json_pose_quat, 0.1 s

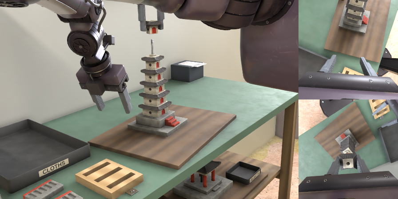R 517 0 1144, 0 0 -100, 26 96 0, 44. L 449 198 966, 18 -38 -91, -90 -43 1, 69. Base. Camera -252 654 1249, 74 -60 -31, -64 -76 -5
{"right": {"position": [0.517, 0.000, 1.144], "rotation": [0.001, -0.134, -0.991, -0.002], "gripper": 0.044}, "left": {"position": [0.449, 0.198, 0.966], "rotation": [0.119, 0.826, -0.520, 0.181], "gripper": 0.069}, "base": [0.000, 0.000, 0.000]}

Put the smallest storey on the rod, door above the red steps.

{"right": {"position": [0.517, 0.001, 1.143], "rotation": [0.001, 0.028, -1.000, -0.001], "gripper": 0.040}}
